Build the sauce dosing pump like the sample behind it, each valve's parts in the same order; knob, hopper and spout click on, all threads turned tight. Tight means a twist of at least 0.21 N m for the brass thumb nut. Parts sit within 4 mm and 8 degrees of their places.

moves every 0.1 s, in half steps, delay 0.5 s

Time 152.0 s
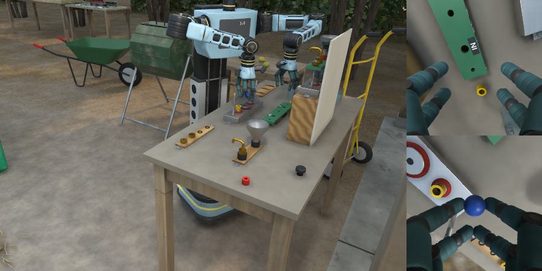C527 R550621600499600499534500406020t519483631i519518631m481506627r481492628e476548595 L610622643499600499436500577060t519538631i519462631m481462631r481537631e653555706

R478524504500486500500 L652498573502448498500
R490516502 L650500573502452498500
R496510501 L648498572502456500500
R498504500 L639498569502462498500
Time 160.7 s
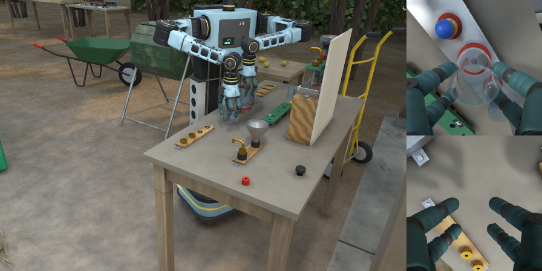C527 R529631569500600500545500411033t519475631i519525631m481524631r481476631e461555598 L555628630501600500463500593040t519528631i519471631m481472631r481528631e622560665

hold
hold
R512486510500496500500 Lt500496499i500506499m500506499r500493499
R524474516500492500500 Lt500500499i500500499m500500501r500500501
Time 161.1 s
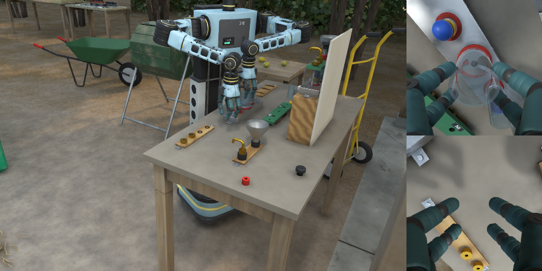C527 R529631569500600500545500411033t519475631i519525631m481524631r481476631e461555598 L555631630501600500463500593040t519528631i519471631m481472631r481528631e622561664

R533464522500488500500 Lt500502500i500498500m500498500r500502500
R535462523500486500500 L500496502t500504500i500496500m500496500r500504500
R531466522500488500500 L500484502t500507500i500494500m500493499r500507499
R524472518500492500500 L502470502t500499500i500501500m500503499r500497499
R515482511 L512454498500498500500t500494500i500509499m500510499r500490499
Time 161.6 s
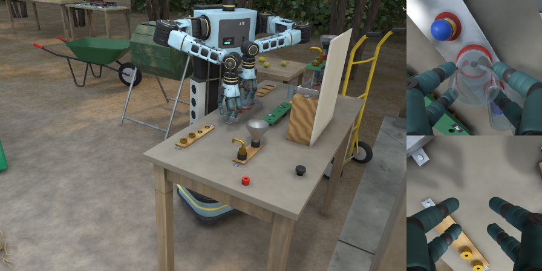C527 R529631569500600500545500411033t519475631i519525631m481524631r481476631e462555598 L555631630501600500463500593041t519528631i519471631m481472631r481528631e622562664

R509490506500498500500 L530446488500492500500t500496500i500504500m500504500r500496500
L565452470500478500500t500489500i500512500m500512500r500489500
R503498504 L599464455500464500500t500489500i500511500m500510500r500490500
R501498504 L623474444500448500500t500489500i500510500m500506500r500494500
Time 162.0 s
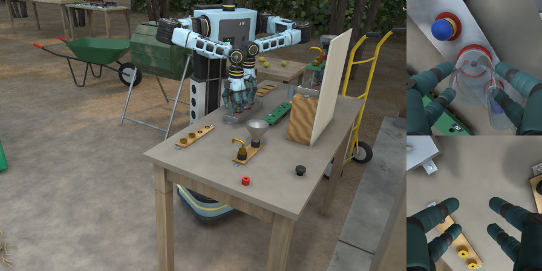C527 R535625572500600500552500414033t519475631i519525631m481524631r481476631e465553597 L555630630501600500463500593049t519533631i519467631m481468631r481532631e622561664

L631478440500442500500t500498500i500505499m500505499r500495499
L623484444498442500500t500498500i500503500m500503500r500497500
L612492448498448500500t500498499i500503499m500504499r500496499
L592502459498460498500t500498501i500501501m500501501r500499501
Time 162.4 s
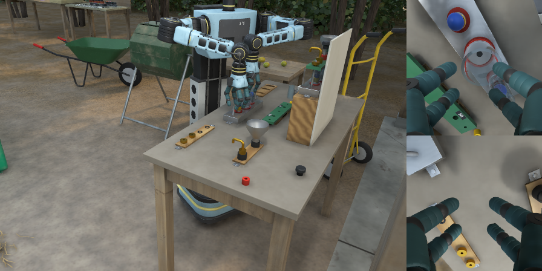C527 R537622573500600500553500415033t519475631i519525631m481524631r481476631e466552597 L560622628500600500458500591038t519527631i519473631m481474631r481526631e625557667

L573512469500470498500t500498499i500503499m500503499r500497499
L549520480500482498500t500501501i500499501m500499501r500501501
L530524488500488498500t499500500
L513518495t500500501i500499501m500499501r500501501
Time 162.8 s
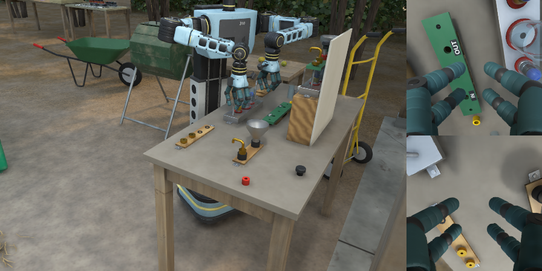C527 R537622573500600500554500416033t519475631i519525631m481524631r481476631e466552597 L582618617499600500431499573020t519519631i519482630m481482630r481518630e633556673

L504512499498496500500
L500506502
hold
L501500504500500500500
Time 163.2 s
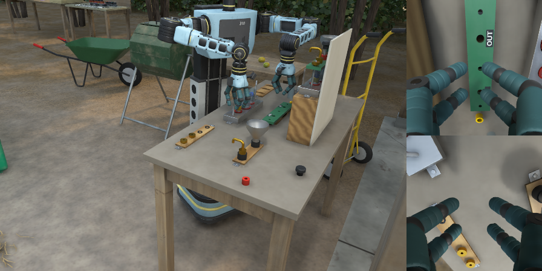C527 R537622573500600500553500416033t519475631i519525631m481524631r481476631e466552597 L596619610499600500418499557015t519516630i519485630m481484630r481516630e636557676

hold
hold
B500500501
B496502507
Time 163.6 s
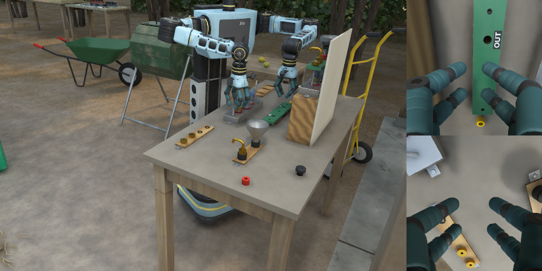C527 R537622573500600500553500416033t519475631i519525631m481524631r481476631e466552597 L597622609499600500416500554017t519516631i519483631m481483631r481517631e636559676

B489505519
B481509533
B474512546
R502494510 B467515556
B462516565
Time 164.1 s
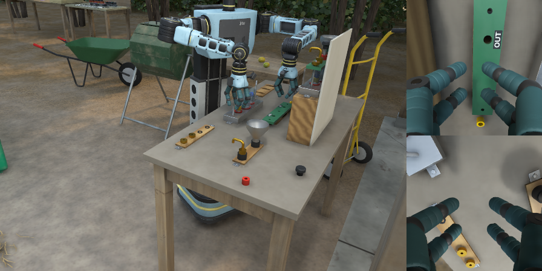C527 R538622573500600500554500416033t519475631i519525631m481524631r481476631e466552597 L597622609500600500416500554016t519516631i519483631m481483631r481517631e636559676

B458517572
B456518576
B456519577
B457518575
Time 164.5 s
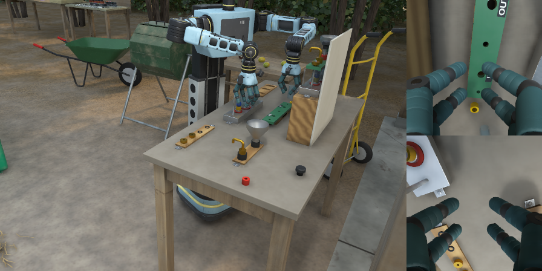C527 R551622585500600500562500422033t519475631i519525631m481524631r481476631e475552600 L607622627500600500410500545016t519516631i519483631m481483631r481517631e638559693

B459517570
B463516563
B469514554
B476511543
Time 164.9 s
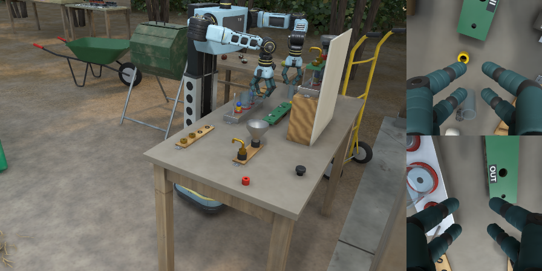C527 R573622612500600500578500437033t519475631i519525631m481524631r481476631e495552610 L618622665500600500403500525016t519516631i519483631m481483631r481517631e635559735

B483508531
B491504517
hold
hold
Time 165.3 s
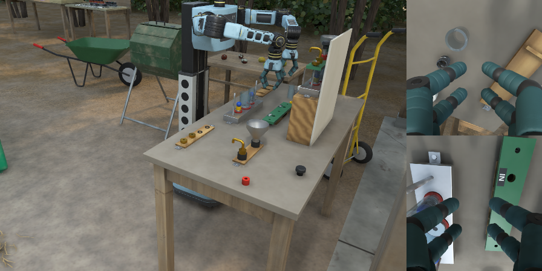C527 R588622641500600500589500454033t519475631i519525631m481524631r481476631e512552624 L622622703500600499400500505016t519516631i519483631m481483631r481517631e623559775

hold
hold
hold
R514504509500502500500 L515490513500496500500
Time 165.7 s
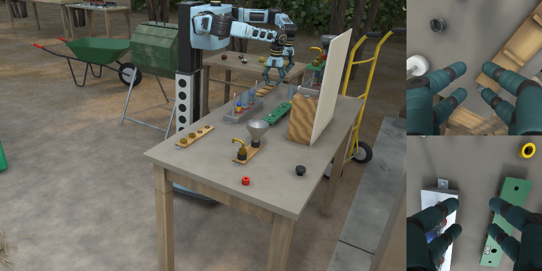C527 R592622653500600500592500461033t519475631i519525631m481524631r481476631e520552632 L621622717500600499400500497016t519516631i519483631m481483631r481517631e615559792

R537512509500506500500 L537482521500488498500
R564524513500510500500 L568472533500476500500
R583530516498514498500 L589466543500464500500
R594534519498518498500 L603460552500454500500
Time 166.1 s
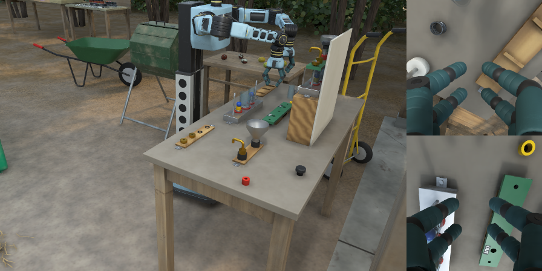C527 R592622652500600500592500461033t519475631i519525631m481524631r481476631e520552631 L621622716500600500400500497016t519516631i519483631m481483631r481517631e615559792

R596534521500520498500 L607460553500452498500
R586530519500518498500 L596472550500458498500
R571526516500512498500 L580486541500468500500
R547522511499508496500 L553506528502478500500
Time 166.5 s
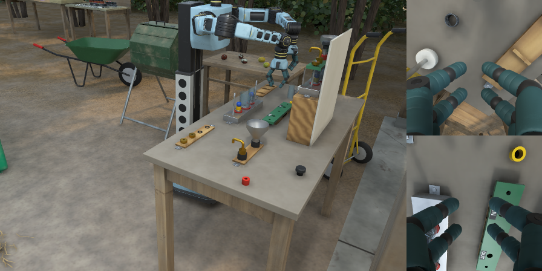C527 R599625653499600500590501457033t519475631i519525631m481524631r481476631e525553633 L629619719500600500401500488016t519516631i519483631m481483631r481517631e616558795

R528520506 L528518515
R513514503 L509520506502496498500
R504510501 L500514502
hold
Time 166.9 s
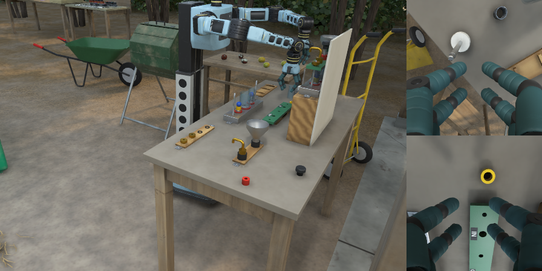C527 R616631656499600500585501447033t519475631i519525631m481524631r481476631e541558642 L647613728500600499408499462016t519516631i519483631m481483631r481517631e616556799

hold
R496498501
hold
hold
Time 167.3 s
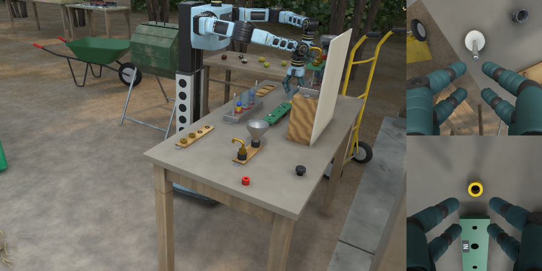C527 R621635657500600500584500445033t519475631i519525631m481524631r481476631e547561647 L653616731500600500411500455016t519516631i519483631m481483631r481517631e616557798

hold
hold
hold
R496498499 L496498501
Re506496507
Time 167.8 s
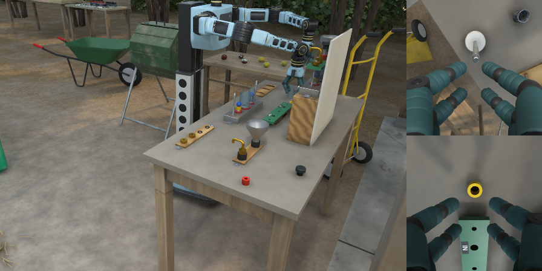C527 R621635657501600500584500445033t519475631i519525631m481524631r481476631e547561647 L653617731500600500411500455016t519516631i519483631m481483631r481517631e616557798

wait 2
L498500500
hold
R498510500 L498510500
R500532500 L498530500
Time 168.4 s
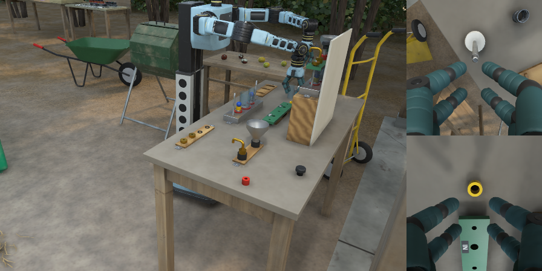C527 R621635657500600500584500445033t519475631i519525631m481524631r481476631e546561647 L653617730500600500411500455016t519516631i519483631m481483631r481517631e616557798

R500554498 L498552498
R502568498 L500568498
R500566498e516536519 L500568498
R498556500e514530518 L498558500
R496538501e511516514 L496538501t500494500i500505500m500506500r500495500
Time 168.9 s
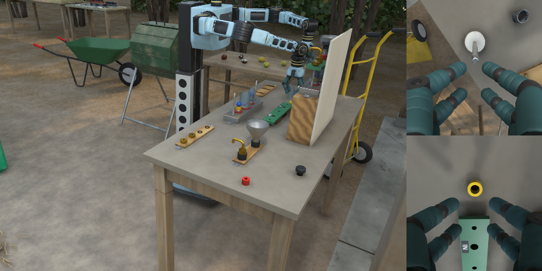C527 R621635657501600500584500445033t519475631i519525631m481524631r481476631e547561647 L653617730500600500411500455016t519516631i519483631m481483631r481517631e616557798

R496522501e508510511 L496522501
Re506508507 L498510502t500494500i500505500m500506500r500494500
R498504500 L498504502t500494500i500505500m500506500r500494500
Lt500499500i500501500m500506500r500494500
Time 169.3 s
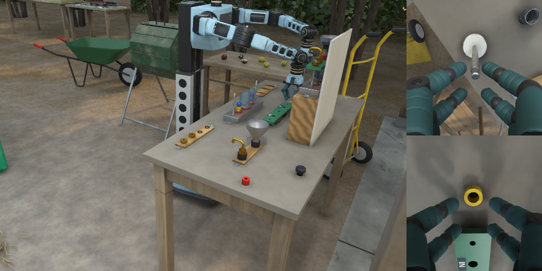C527 R622646657500600500584500445033t519475631i519525631m481524631r481476631e548567650 L653628730500600500411500455016t519516631i519483631m481483631r481517631e616562797

Lm500506500r500494500
Rt500505500i500495500m500495500r500505500 Lt500496498i500504498m500502499r500498499
Lt500492497i500510497m500506497r500494497
Rt500505500i500495500 Lt500489496i500514494m500510494r500490494
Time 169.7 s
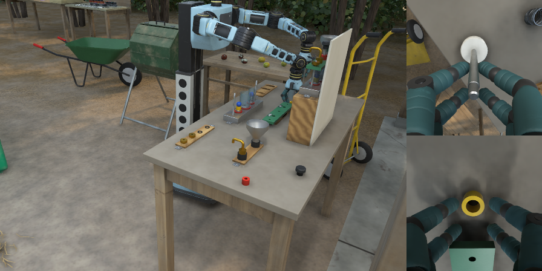C527 R621652657500600500584500445033t519475631i519525631m481524631r481476631e549568651 L653633730500600500411500455008t519511632i519487631m481488631r481512631e616565796

Rt500505500i500495500m500495500r500505500 Lt500489496i500516494m500512494r500488494
Rt500501500i500497500m500498500r500502500 Li500516493
Rt500504499i500492498m500493498r500507498
Rt500507497i500488495m500490496r500510496
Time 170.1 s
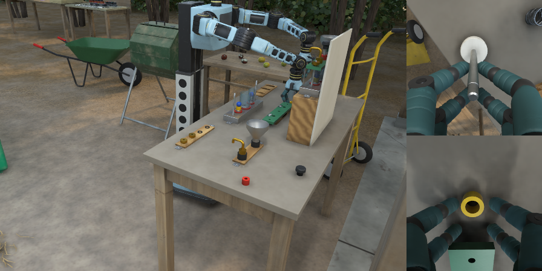C527 R622652656501600500584500445032t519476631i519524631m481524631r481477631e549569651 L653633730500600500411500455007t519510632i519487632m481493632r481507632e616565796

hold
Rt500509497i500488496m500492497r500508497
Rt500508498m500496499r500504499
hold
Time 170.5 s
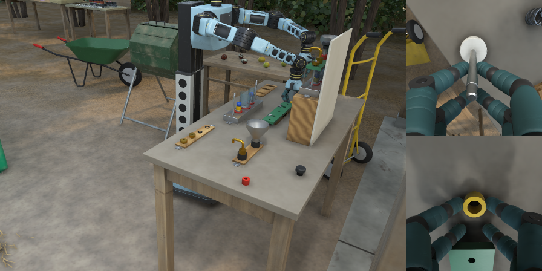C527 R622652656501600500584500445023t519481631i519520631m481518631r481482631e549569651 L653633730500600500411500455004t519509632i519488632m481495630r481506630e616565796

hold
hold
R496480501 L498482500
R496460501500500502500 L492468502
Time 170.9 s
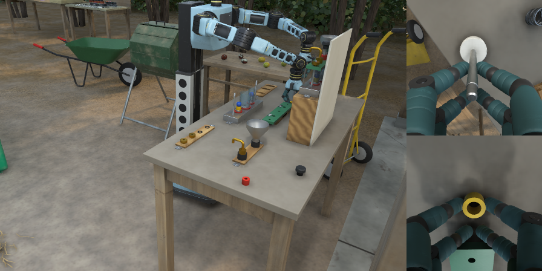C527 R622652656501600500584500445020t519482630i519518630m481509627r481491627e549569651 L653633730500600500411500455004t519509632i519488632m481495630r481506630e616565796

R490428500 L465458509498508500500
R479406498500498500500 L433456520500518500500
R451388490500496500500i500487496 L398454529500532500500
R420384480t500508497i500486495m500498499r500502499e424434438 L372452535500544500500
R386400471500494502500e396440430 L358448535500554500500
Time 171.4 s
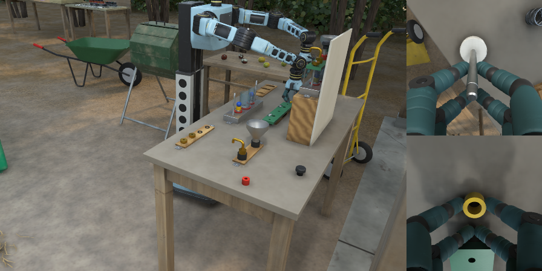C527 R621651657500600500584500445020t519482631i519518631m481507627r481493627e549569651 L653633730500600500411500455004t519509632i519488632m481495630r481506630e616565796

R364420463500494502500e376454432 L352446537500562502500
R349444460500494502500e359476439 L352446537500566502500e493470546
R344458459500494502500e351490451 L353448539502566502500
R347468460500494502500 L361452537502560502500
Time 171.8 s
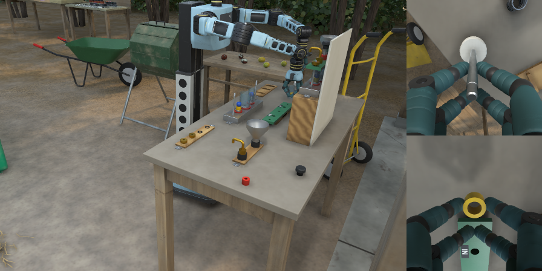C527 R619637656500600500584500446020t519482631i519518631m481507627r481493627e544561645 L644626732501600500407500464004t519509632i519488632m481495630r481506630e616561804

R355476462501494504500 L372456535503552504500
R375488469 L394462530503540504500
R399500474 L415468524501530504500
R433516483 L437476519500520502500
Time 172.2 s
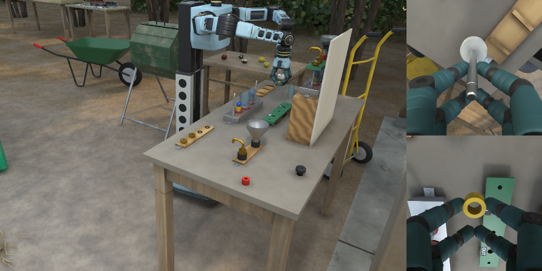C527 R597621650501600500586499449020t519482630i519518631m481507627r481493627e523552633 L619617738501600499400501498004t519509632i519488632m481495630r481506630e615556816

R462524492500498502500 L454484516500512502500
R483524497 L469490510
R494516499 L483494506500504502500
R496508503 L491496504
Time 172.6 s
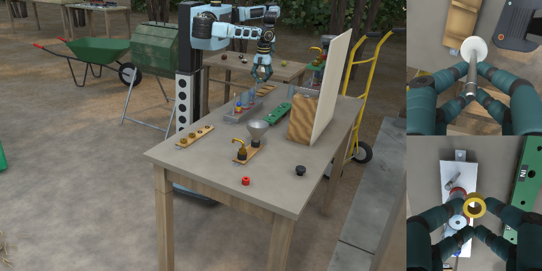C527 R572617643501600500588499452020t519482630i519518631m481507627r481493627e496554628 L596609744501600499405501530004t519509632i519488632m481495630r481506630e614552819

hold
hold
hold
hold
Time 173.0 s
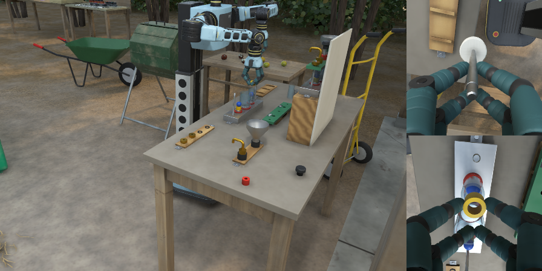C527 R563620641500600500588500453020t519483630i519518631m481507627r481493627e487557629 L587605747501600499408501539004t519509632i519488632m481495630r481506630e614550819

hold
hold
R500498502 L500500502
hold
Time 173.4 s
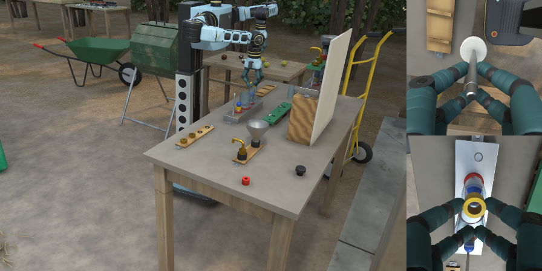C527 R563621641500600500588500453020t519483630i519518631m481507627r481493627e487558629 L586605747500600499408500540004t519509632i519488632m481495630r481506630e614550818

hold
hold
R499508504
R497518505
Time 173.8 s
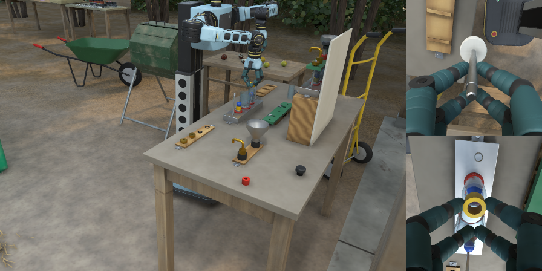C527 R563621641500600500588500453020t519483630i519518631m481507627r481493627e487558629 L586605747500600500408500540004t519509632i519488632m481495630r481506630e614550818

R497520505
R498516502
R498510502
R498508502
L499498504
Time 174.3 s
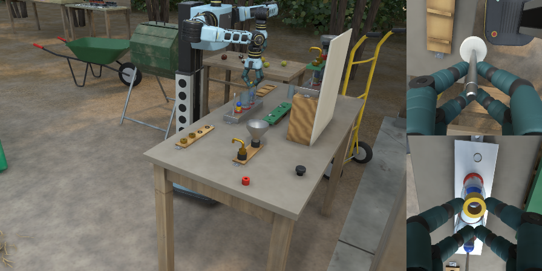C527 R563622641500600500588500453020t519483630i519518631m481507627r481493627e488558629 L587605747500600500408500540004t519509632i519488632m481495630r481506630e614550818

hold
hold
hold
Rt500506499i500489497
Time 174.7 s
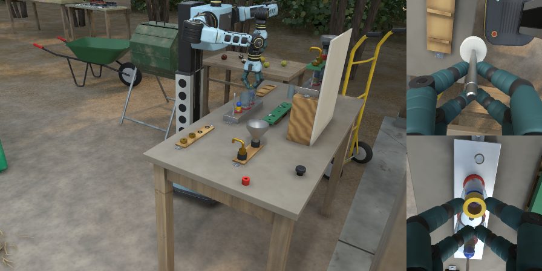C527 R563625641500600500588500453020t519483630i519518631m481507627r481493627e488558628 L587605747500600500408500540004t519509632i519488632m481495630r481506630e614550818

Rt500502500i500496499m500499500r500501500
Rt500499500i500501500m500501500r500499500
Rt500497499i500503499m500503500r500497500
Rt500496499i500504499m500505500r500495500
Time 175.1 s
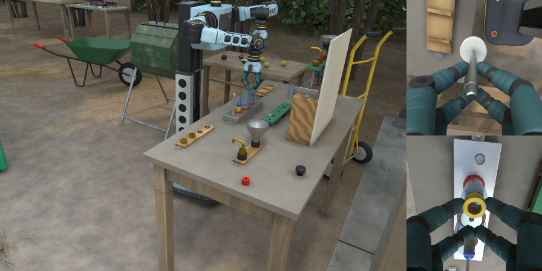C527 R563626641500600500588500453020t519483630i519518631m481507627r481493627e488558628 L587605747500600499408500540004t519509632i519488632m481495630r481506630e614550819

Ri500503500
Rt500499501m500508502r500492502
Rt500500501m500509503r500491503
Rt500500501m500509503r500491503
